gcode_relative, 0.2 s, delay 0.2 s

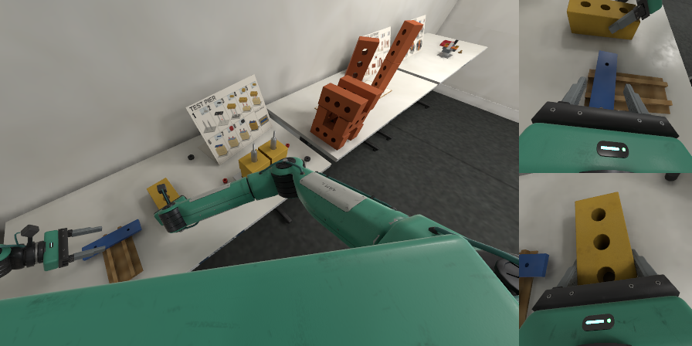R 490 310 36, 60 41 -69, 57 -82 0, 88. L 375 529 59, 37 -71 -60, -89 -46 0, 73. Base. Camera 127 -6 687, 59 -8 -80, -13 -99 0

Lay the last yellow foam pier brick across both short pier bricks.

T1 G91 G1 X3.0 Y-10.7 Z37.7 A-0.1 B0.0 C-4.4 S85.0
